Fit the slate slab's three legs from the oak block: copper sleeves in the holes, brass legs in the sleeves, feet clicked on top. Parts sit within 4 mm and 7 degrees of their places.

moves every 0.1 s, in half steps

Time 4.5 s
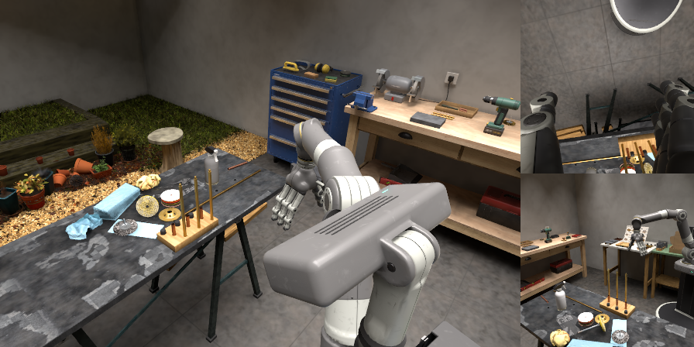C531 R537681499500600500420500440152t500408676i530590678m500590678r470590678e546603401

hold
R500496500
R500490500e500490500
R500480500e500478500
R500470500e500468500
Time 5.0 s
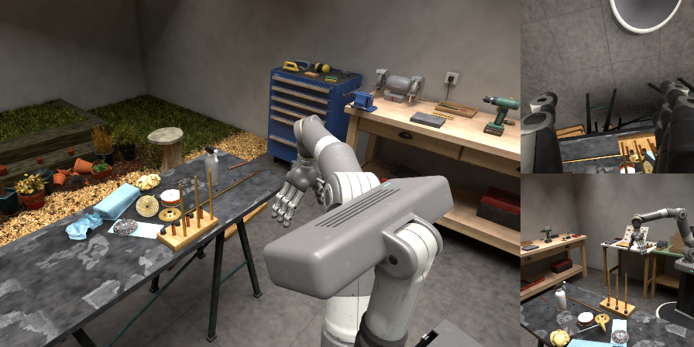C531 R537678499500600500420500440152t500408676i530590678m500590678r470590678e546601401

R500462500e500462500
R500454500e500458500
R500446500e500458500
R500452500e500460500
R500460500e500460500
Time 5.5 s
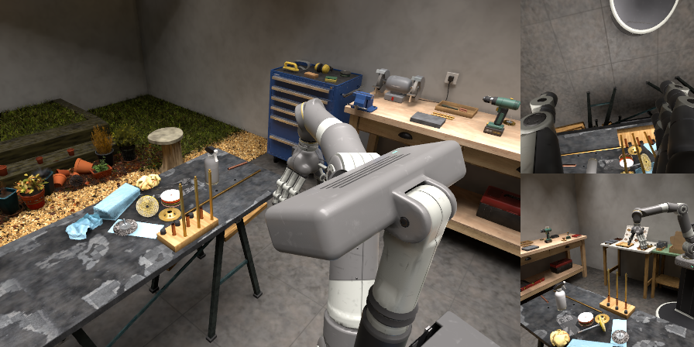C531 R537665499500600500420500440152t500408676i530590678m500590678r470590678e546590401

R500462500e500460500
R500460500e500460500
R501462498e500460500
R500460500e500460500
R500460500e500460500
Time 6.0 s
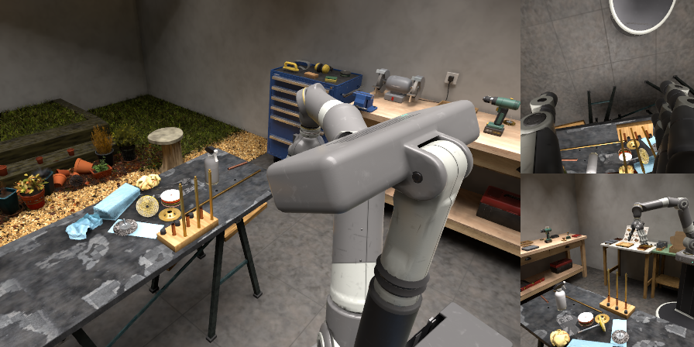C531 R537655499500600500420500440152t500408676i530590678m500590678r470590678e546579401

R500460500e500460500
R500462500e500460500
R500460500e500460500
R500458500e500460500
R500460500e500460500
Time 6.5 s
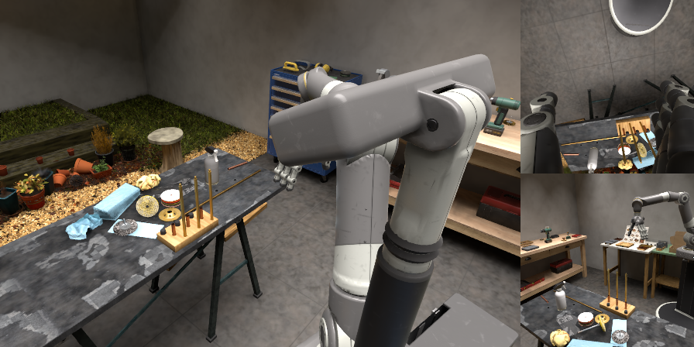C531 R537642499500600500420500440152t500408676i530590678m500590678r470590678e546568401

R500462500e500460500
R500460500e500460500
R500460500e500460500
R500460500e500460500
R500460500e500460500
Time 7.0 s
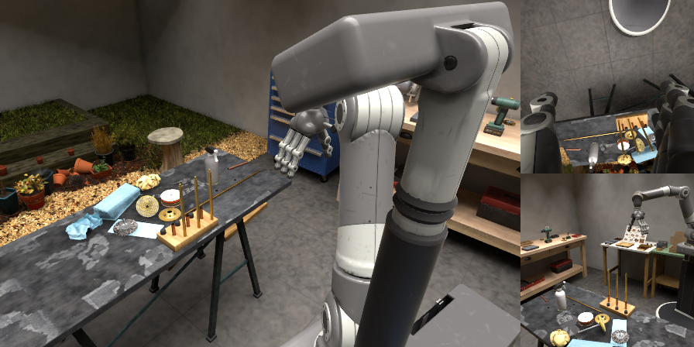C531 R537633499500600500420500440152t500408676i530590678m500590678r470590678e546557401

R500460500e500460500
R500464500e500460500
R500470500e500460500
R501480498e500468500
R500490500e500484500
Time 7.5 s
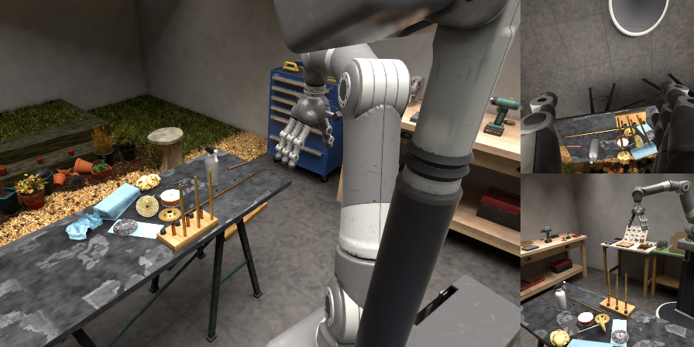C531 R537624499500600500420500440152t500408676i530590678m500590678r470590678e546546401

R500496500
hold
hold
hold
B501500497
B503500490
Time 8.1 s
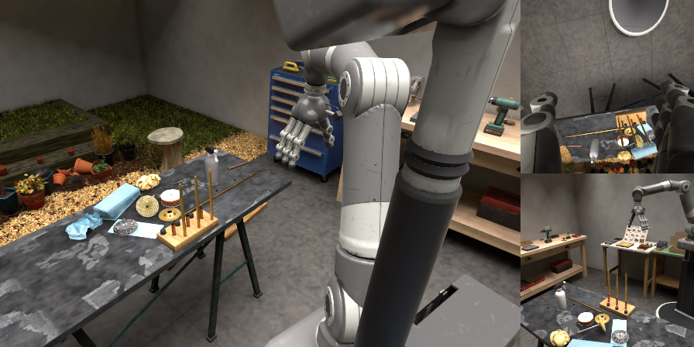C531 R538624500500600500420500441152t500408676i530590678m500590678r470590678e547546401

B505500479
B508500469
R502500501 B511500459
R502500501 B513499451
R502500501 B515499443
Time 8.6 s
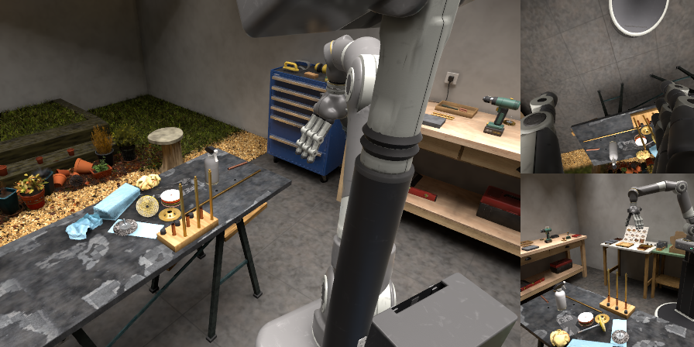C531 R557624506500600500412500453152t500408676i530590678m500590678r470590678e550546406

B517499437
R502500501 B518499431
B520499426
B521499423
B521498422
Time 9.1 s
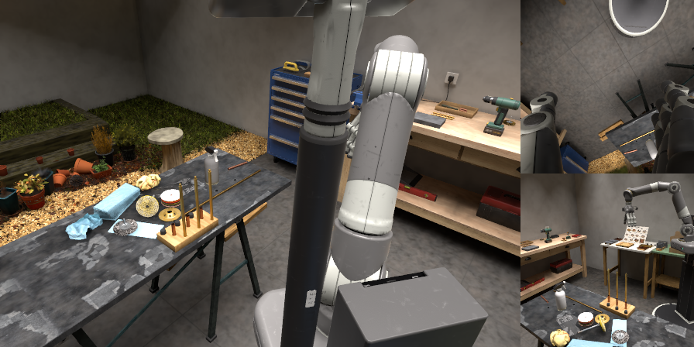C531 R594624509500600500402500479152t500408676i530590678m500590678r470590678e560546415

B521498421
B520498423
B519498427
B519499430
B518499435
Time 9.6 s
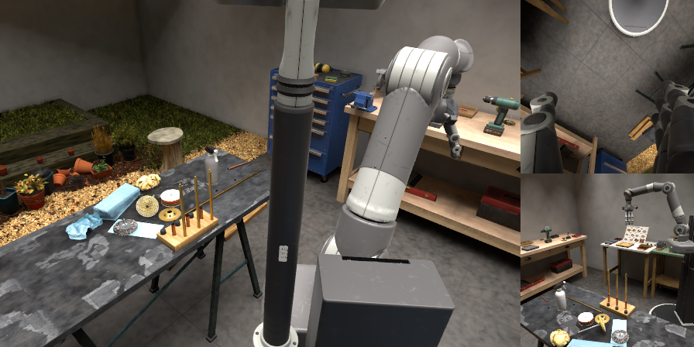C531 R632624502500600500400500508152t500408676i530590678m500590678r470590678e573546422

B516499440
B514499448
B512499457
B509499466
R497498501 B506499475
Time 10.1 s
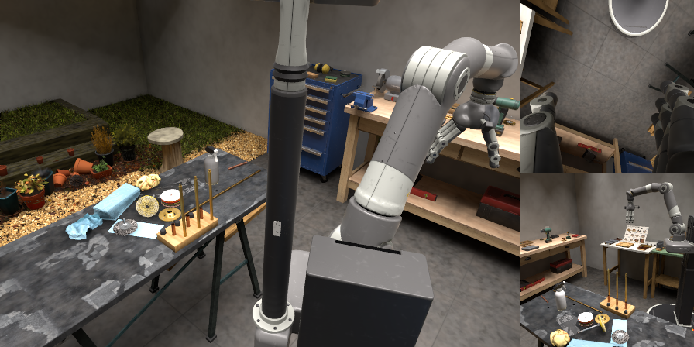C531 R652624493500600500403500524152t500408676i530590678m500590678r470590678e582546424

B504500486
R497498501 B502500495
B505500499
B513500500
B522500501
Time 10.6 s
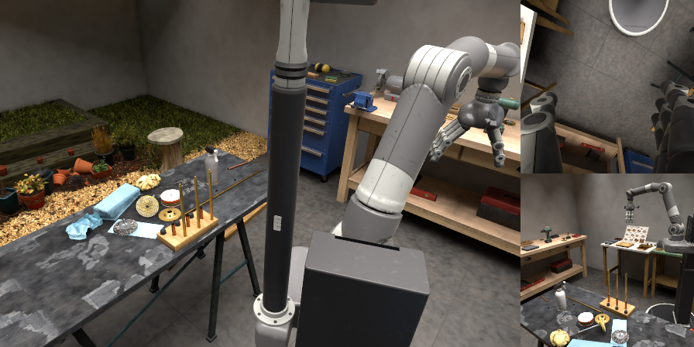C531 R656623495500600500404500526152t500408676i530590678m500590678r470590678e584546426

B531500502
B538500502
B545500501
B551500501
B557500501
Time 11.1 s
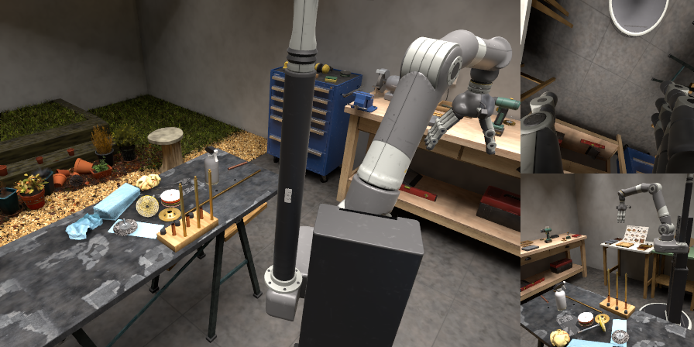C531 R661623515500600500404500526152t500408676i530590678m500590678r470590678e590546448

R499502502 B561500501
B565500501
R500500500 B567500501
B569500500
B570500500
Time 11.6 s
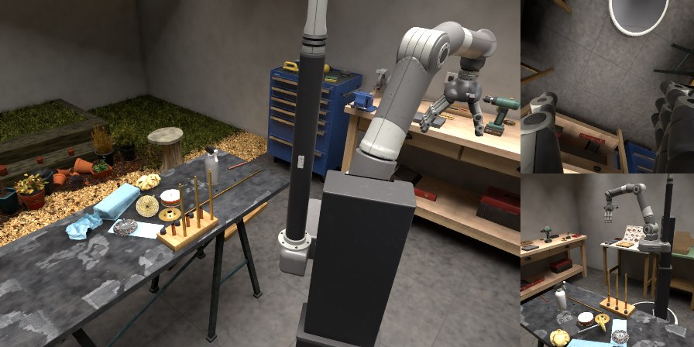C531 R671624554500600500403500526152t500408676i530590678m500590678r470590678e599546482

B569500500
B567500500
B565500500
B561500500
B556500500
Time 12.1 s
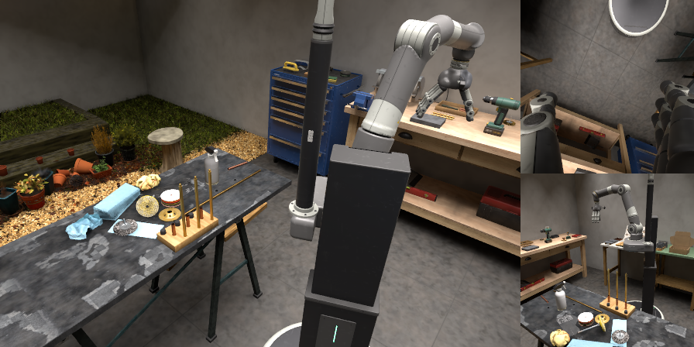C531 R680624586500600500403500526152t500408676i530590678m500590678r470590678e608546518

B551500501
B545500501
B538500500
B530500500
B522500500
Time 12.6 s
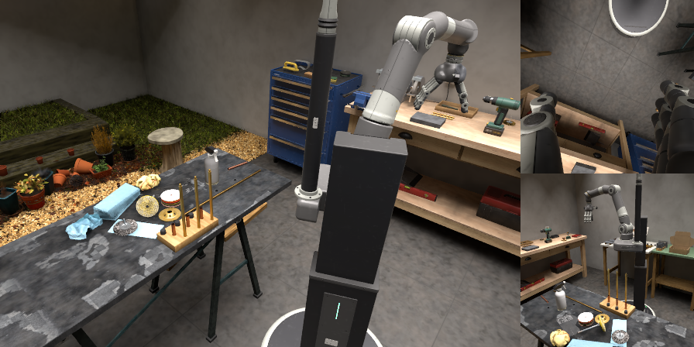C531 R686624610500600500403500526152t500408676i530590678m500590678r470590678e614546540

B514500500
hold
B502500504
B504500513
B508500523
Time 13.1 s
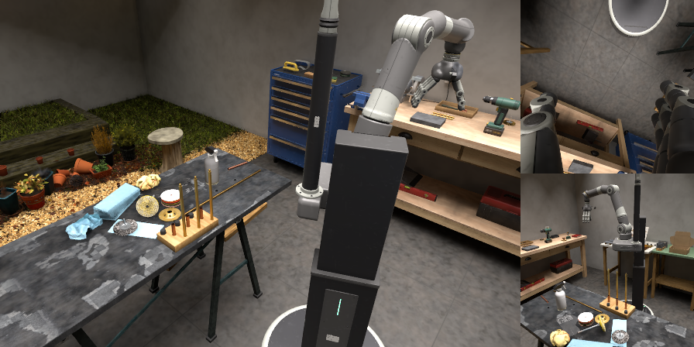C531 R684623615500600500403500523152t500408676i530590678m500590678r470590678e615546545

B511500533
R498500504 B514500543
B516501552
R497500501 B519501560
R497500503 B522501565
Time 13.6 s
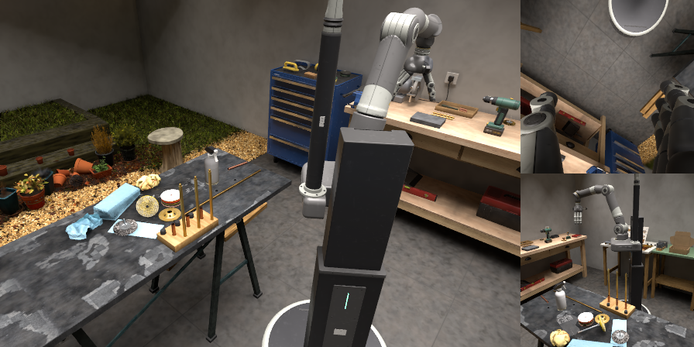C531 R665624638500600500400500507152t500408676i530590678m500590678r470590678e609546558

B523501570
B524502575
R498500499 B526502579
B526502579
B526502580
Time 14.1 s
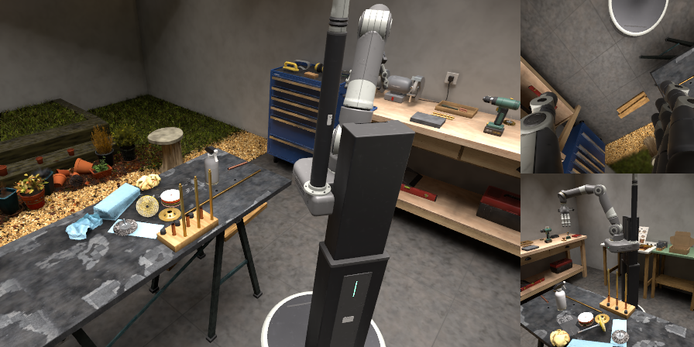C531 R621624673500600500403500475152t500408676i530590678m500590678r470590678e594546576

B526502579
R499498497 B526502576
B524502573
B522502568
B521501562
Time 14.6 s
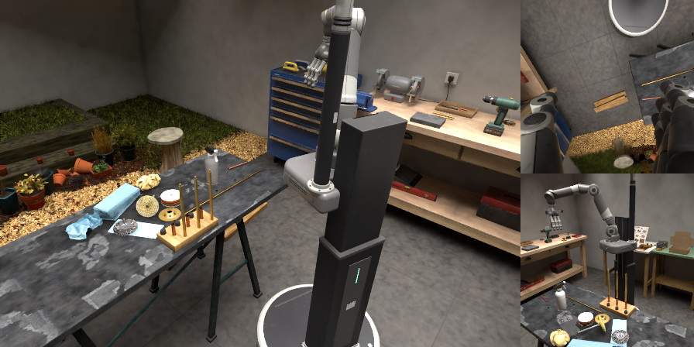C531 R574624689500600500414500449152t500408676i530590678m500590678r470590678e575546590

B519501554
R502500501 B516501548
B512501539
R503498497 B509501529
B507501519
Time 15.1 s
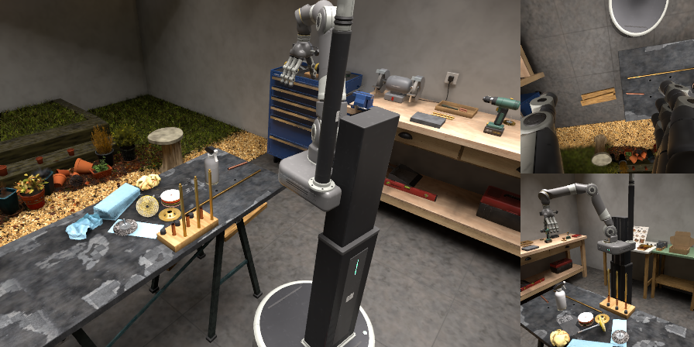C531 R548623693500600500422500437152t500408676i530590678m500590678r470590678e562546595

R504500502 B504501510
hold
hold
R503498497
hold
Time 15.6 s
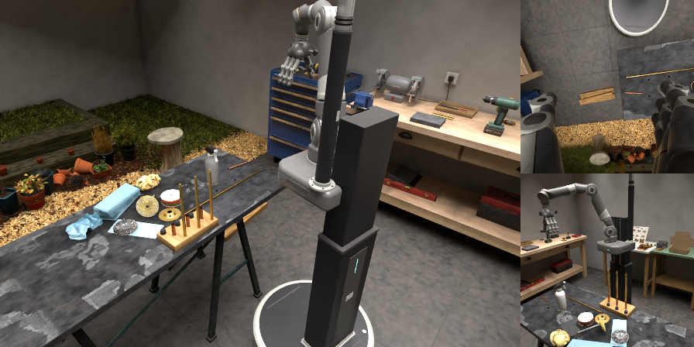C531 R546623693500600500423500436152t500408676i530590678m500590678r470590678e561546596

hold
Rr500501500 B500500500
Ri500507497r500507497
Ri500517491r500517491
Ri500523487r500524487
Ri500522486r500522487
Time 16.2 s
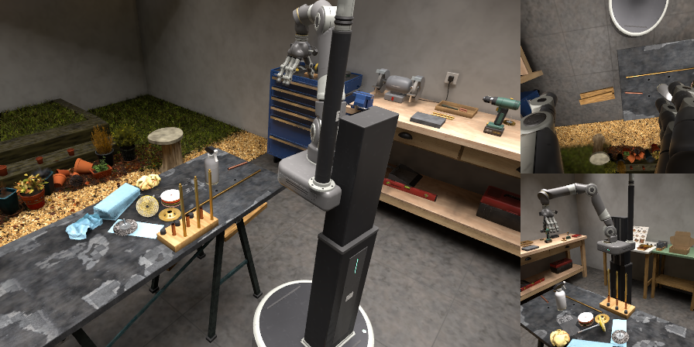C531 R546623693500600500423500436152t500408676i530604671m500590678r470605671e561546596

Ri500516489r500517488
Ri500511492
Ri500507495r500505495
Ri500506496r500505496
R499502497t500505500m500495500r500505495
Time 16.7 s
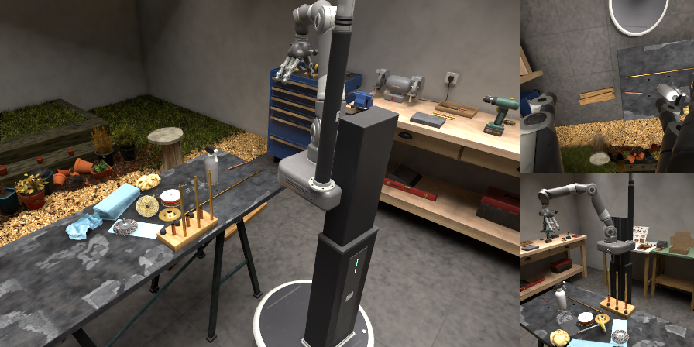C531 R546623693500600500423500436152t500407676i530624658m500590678r470619662e561546596

R492508490498500499500t500512500m500488500
R479518479496500498500
R464530464494498495500t500510499m500490499
R450542451492498494500t500508499m500490499
R440548442490498493500t500507500m500489500
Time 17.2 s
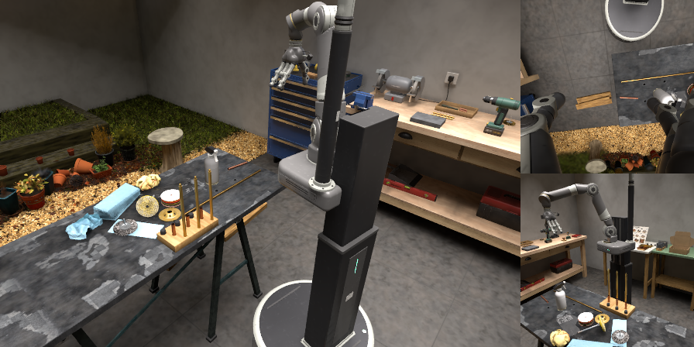C531 R541629687502600496424499436132t500420676i530623658m500576678r470619662e559545594

R437554436488498492500t500507500m500488500
R435556435488498492500t500507500m500487500
R435556435487496494500t500507500m500488500
R435554435487496494500t500508500m500488500
R435554435490498493500t500508499m500488500
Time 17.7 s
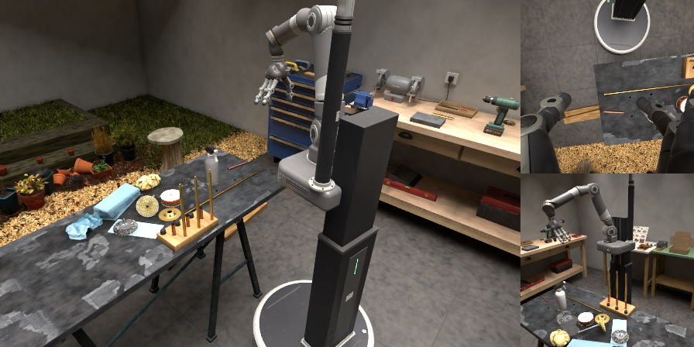C531 R521645668510598485425497434101t500431676i530623658m500556678r470619662e553546593

R432554436490498493500t500509500m500488500
R433554435489498495500t500509500m500488500
R435554435489498495500t500510500m500488500
R435554435490498493500t500510500m500488500
R432556436490498493500t500510500m500488500
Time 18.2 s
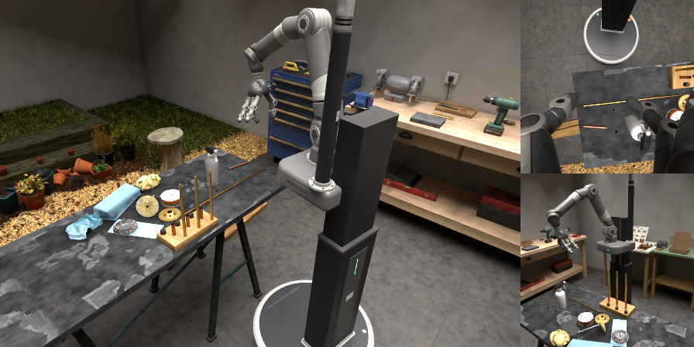C531 R503660650517595476426496433071t500444676i530623658m500538678r470619662e545549597

R433556435489498495500t500510500m500488500
R435554435489496495500t500512500m500495500
R435554435489496495500t500512500m500495500
R435556435490498493500t500512500m500497500
R435556435490498493500t500512500
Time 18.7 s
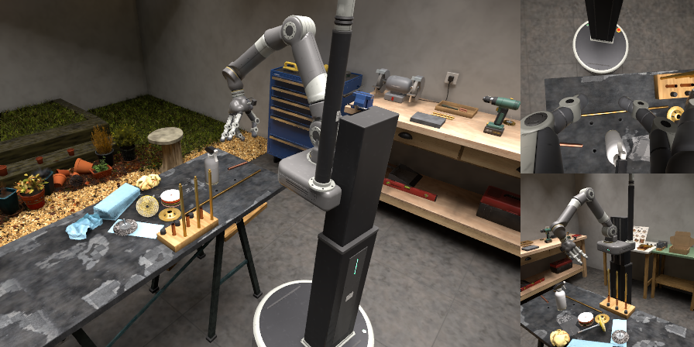C531 R484676632525591467428494431045t500459676i530623658m500528678r470619662e531557605

R437556436491498496500t500513500
R437558434491498496500t500504499i500501499m500493498r500505496
R437558434491496496500t500512496i500498502m500479493r500502498
R437558436490496493500t500504499i500501499m500496499r500505495
R437558436490498493500t500512497i500499501m500489496r500501499
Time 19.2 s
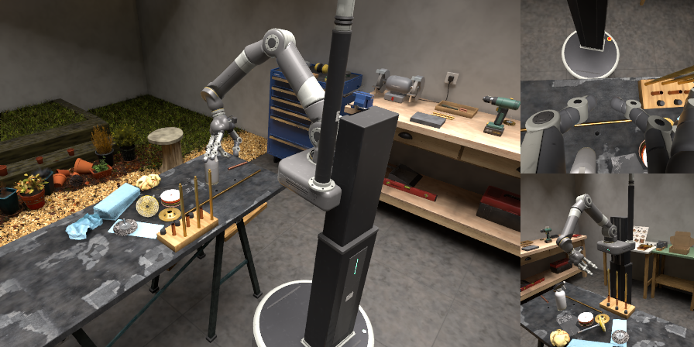C531 R469690615531586460429493430020t500471674i530622659m500515675r470620661e514570610

R437560434489498495500t500499502i500503497m500513504r500503497
R441560432489498495500
R442560434490498493500r500505496
R442562434492498494500i500504497r500505496
R444564435489496495500
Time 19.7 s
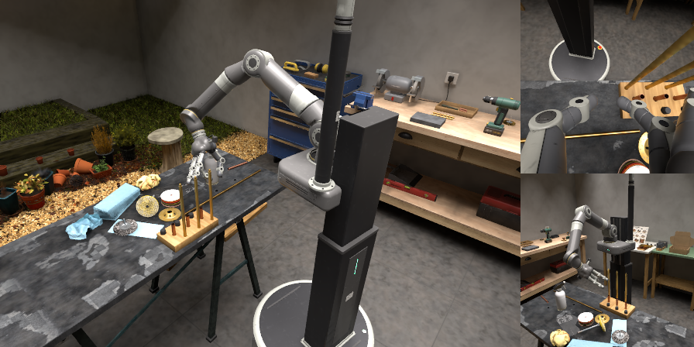C531 R450709595539578452430491429030t500472676i530622659m500526678r470620661e496590611

R446564434489496495500i500502498r500505496
R448564435490498493500
R455562438490498493500
R462556448491498496500
R473540463495498498500r500503498
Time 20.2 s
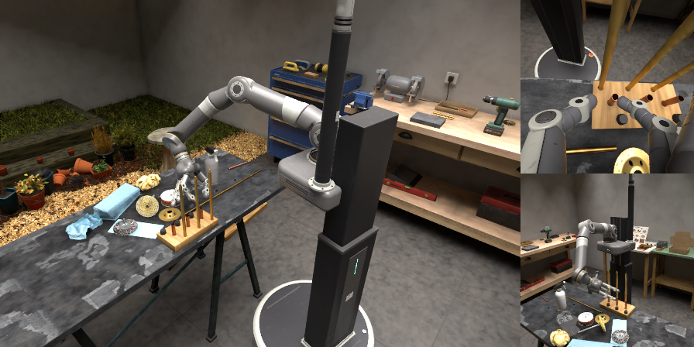C531 R437725578546570446432489428030t500472676i530625657m500526678r470623659e481615605

R484526477496500498500
R494512489
Rr500501499
hold
R499498502
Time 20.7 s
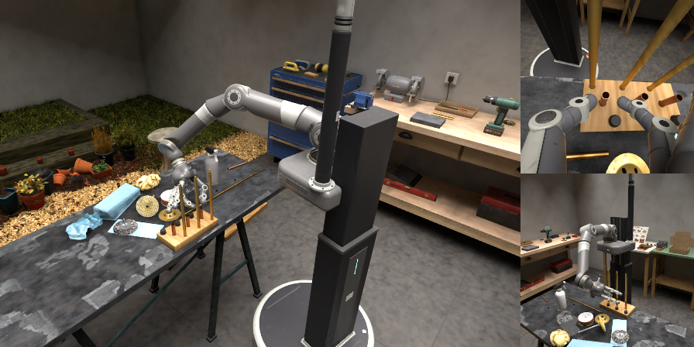C531 R435729575547569445432488428030t500472676i530625657m500526678r470625656e479620604

R500500500t500504500m500496500
R503506497t500503499i500499501m500496499r500499501
R509514495499500502500t500508498i500494505m500489497r500494505
R510516493t500502499i500500499m500497499r500499500
R510516493t500506499i500497502m500492498r500497503
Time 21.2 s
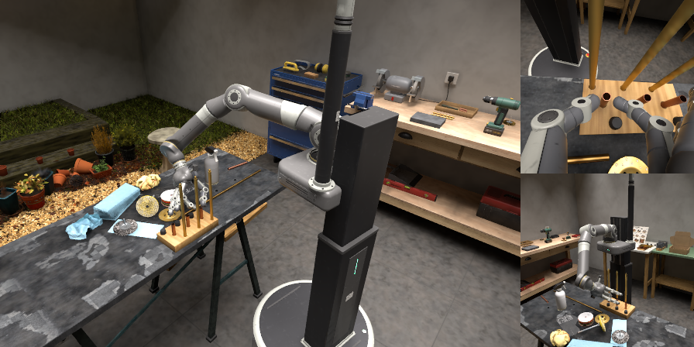C531 R436731574546569444432487428018t500477675i530621660m500518676r470621660e480621604

R509514491t500499501i500504497m500503502r500503497
R508512493t500502500i500499501m500497500r500499501
Rt500501501i500502498m500500502r500501499
Rt500503501i500501499m500497501
R500500500t500503501m500497501
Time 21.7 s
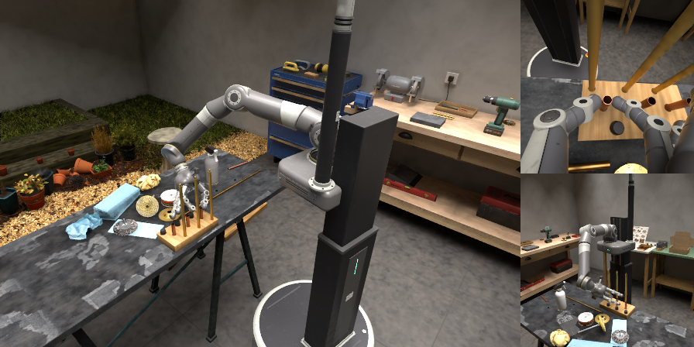C531 R437734573546569444432487428014t500479676i530623658m500517678r470621661e480621604

Rt500504500m500496500r500504496
Rt500501500m500499500
Rt500505498i500497503m500492497r500501499
Rt500510496i500493506m500484493r500498502
R500498500t500513494i500493506m500479490r500495504
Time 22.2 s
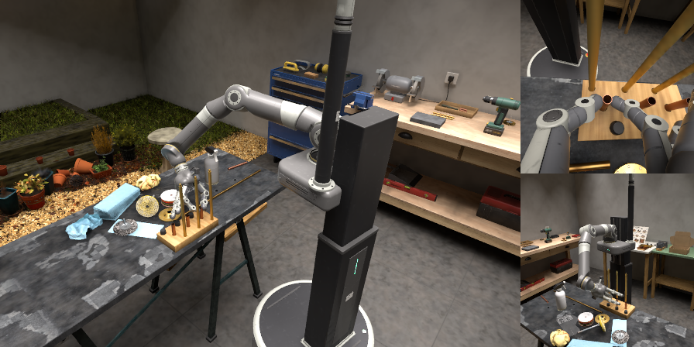C531 R437734572546569444432487428010t500481676i530623659m500514678r470620661e480621604

R500490500i500492506r500492506
R500478500t500513495i500492506m500481492r500492506
R500472500i500492506r500495504
R500470504500496500500i500492505
R498476523500488500500i500492505
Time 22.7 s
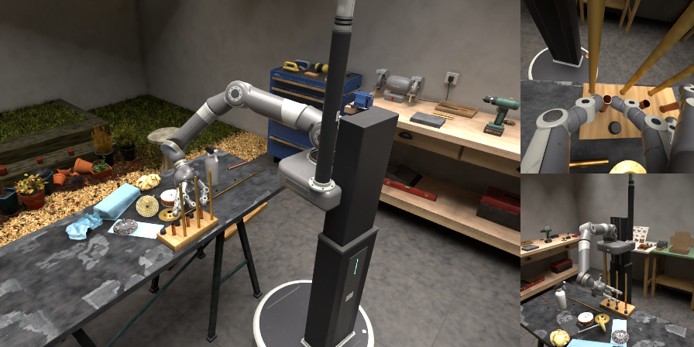C531 R437728573547569445433487427008t500482675i530611668m500514677r470609670e480617604

R495482546498476499500i500492505r500499500
R497486569497460501500i500492505
R498488587497448501500i500492504r500498501
R501492590496440500500r500494503
R503496585496436500500
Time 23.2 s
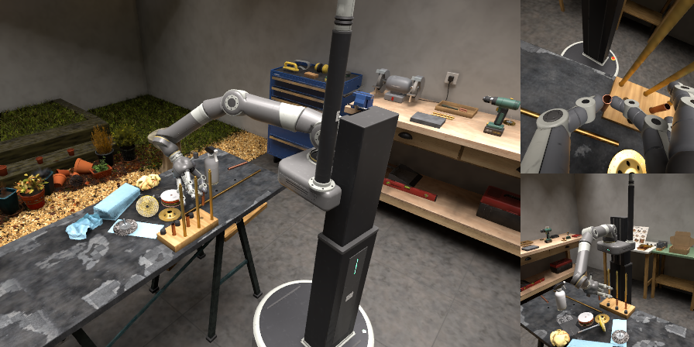C531 R437724593563569465466484407008t500482675i530598675m500514677r470606671e477626599

R506502579496436500500i500496502r500494503
R507504576496436498500r500494503
R510508570496434498500
R510508566496434498500r500495502
R511510564497434497500
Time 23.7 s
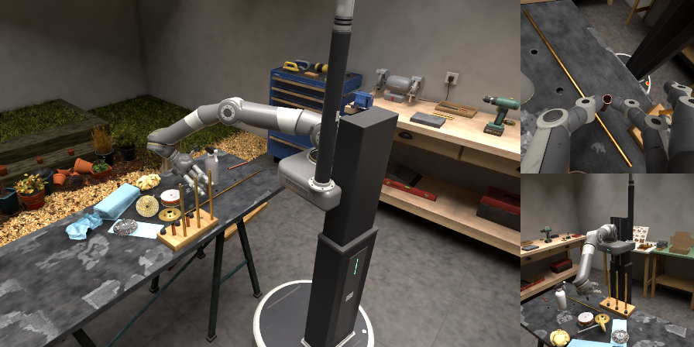C531 R440726614573568503524478405008t500482675i530595677m500514677r470597675e473630592

R510510560497434497500
R510512555495434496500
R509514552495434496500
R509516548497434497500
R510514546497436497500
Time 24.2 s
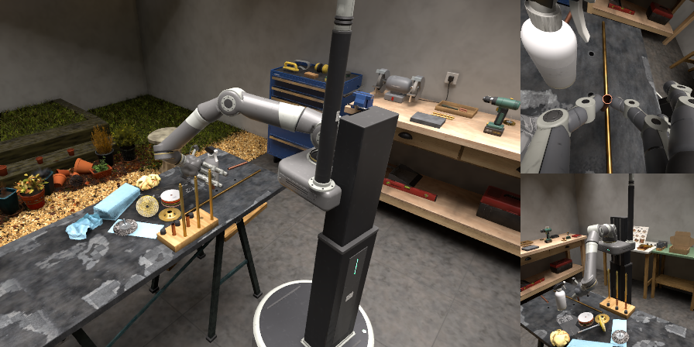C531 R442729630561567542573473438008t500482675i530594677m500514677r470595676e474618590

R509514544497436497500
R510516542497436497500
R509514535498442495500e516458509
R507512527500452496500
R505510518499466497500
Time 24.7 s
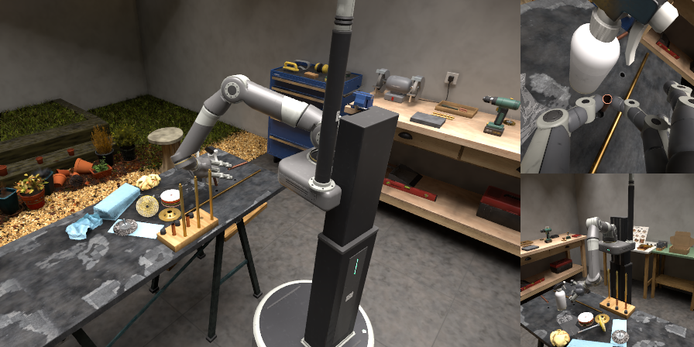C531 R444733641533566568593468485008t500482675i530594677m500514677r470595676e478607592

R504506511498478499500
R502502505500490500500
hold
hold
R499500497
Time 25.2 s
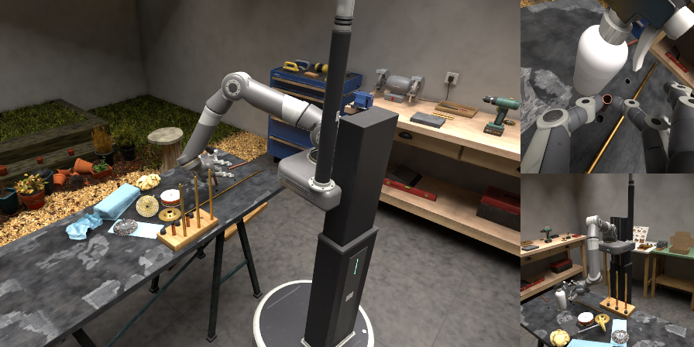C531 R444734642527566570594467495008t500482675i530594677m500514677r470595676e478605592

R499506487502500496500
R499514478501500492500
R500518476
R500518480501500498500
R502514490
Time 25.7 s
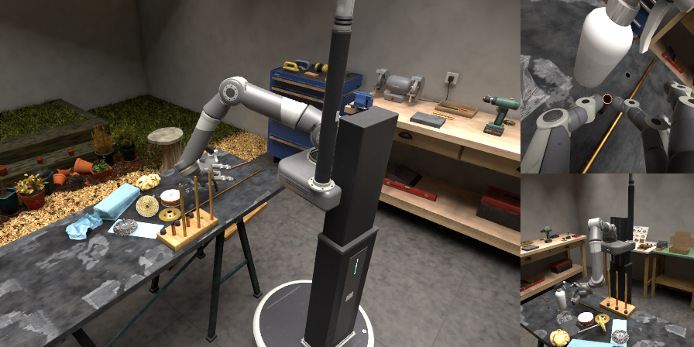C531 R444737637529564571593463495008t500482675i530594677m500514677r470595676e476609589

R500510496
R498506499
hold
R497500501
R493500501
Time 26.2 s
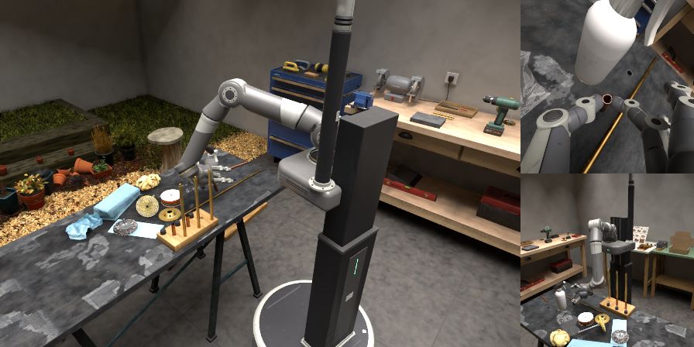C531 R444739637529564571593463495008t500482675i530594677m500514677r470595676e475611588

R496502500499500502500
R502504501499500506500
R511502500502500516500
R516502498501500522500
R518502499502498525500
